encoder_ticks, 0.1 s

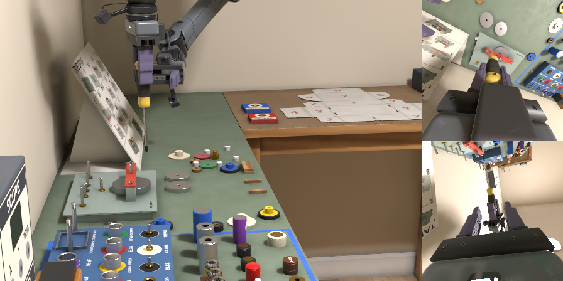R joints 0 8 -47 68 -37 22 -12, 269 171 216, 16 99 -6, -99 16 0, 52. L joints 72 66 -115 119 -55 -26 -28, 303 325 258, 2 0 -100, -27 96 -1, 31. Torso joints 715. Base. Camera 268 1793 526, -7 -96 -27, -100 8 -2
2047,2136,1513,2825,1628,2298,1914,52,2871,2803,741,3400,1428,1758,1725,31,715,0,0,2048

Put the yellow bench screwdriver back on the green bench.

2043,2137,1515,2830,1629,2294,1916,52,2851,2755,757,3420,1397,1726,2080,0,715,0,0,2048
